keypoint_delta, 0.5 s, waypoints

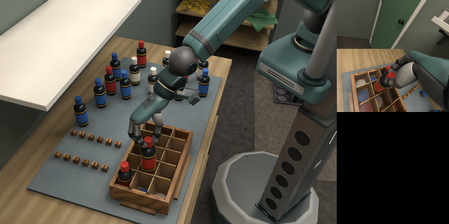R -29 676 598, 7 98 -17, -93 1 -36, 16, tips 16 30 125, 22 61 126, 4 62 126. Base. Camera 1690, 3 69 73, 100 -4 0

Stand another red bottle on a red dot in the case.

R501560501486500495514499505t501510498i499494499m500497499 B500500500
